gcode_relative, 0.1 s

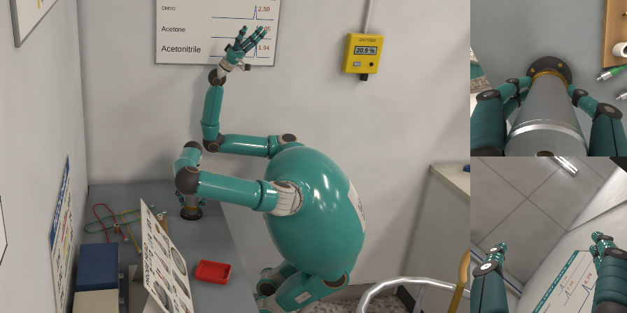R 272 -91 1556, -54 4 84, -33 -93 -17, 126, tips 0 -75 146, 12 74 147, -12 74 147. L 440 61 876, -2 0 -100, 99 15 -2, 51, tips 0 35 145, 12 -33 146, -12 -33 146. Base. Camera 50 1701 1872, 13 -90 -42, -98 -17 8

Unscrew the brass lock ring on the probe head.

T2 G91 G1 X0.1 Y0.4 Z0.0 A-0.2 B0.1 C12.8 S36.6
